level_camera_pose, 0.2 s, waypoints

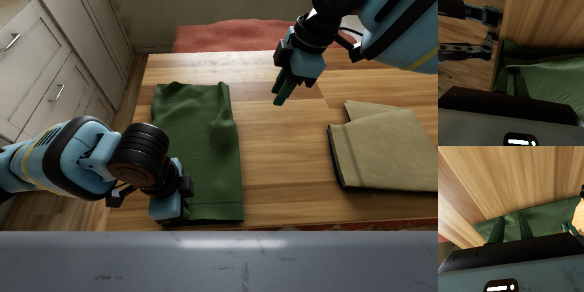R 137 305 332, -16 99 2, -4 1 -100, 28. L -81 444 109, 16 98 -12, -11 14 98, 14. Base. Head 0 58. Camera 470, 0 85 53, 100 0 0
R534576333484599502496501400028 L480611277516598488489514598014 B500500500 E500500

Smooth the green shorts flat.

L476611277516598490486512598014
